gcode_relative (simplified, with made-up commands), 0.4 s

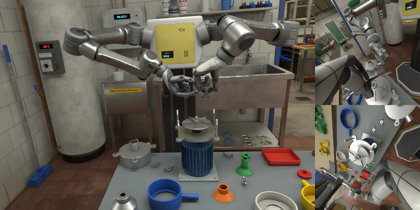R 504 85 347, 26 97 0, 0 0 -100, 13, tips 15 30 134, 16 71 135, 7 47 81, -11 44 71. L 594 126 350, -18 3 -98, 17 99 0, 0, tips 18 -39 122, 19 -62 123, 7 -49 67, -11 -46 60. Base. Camera 1456 42 602, -94 -12 -32, -10 99 -7

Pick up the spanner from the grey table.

T1 G91 G1 X3.4 Y15.5 Z-2.1 A0.0 B0.0 C0.0 S13.0
T2 G91 G1 X0.0 Y0.0 Z0.0 A0.0 B0.0 C0.0 S0.0
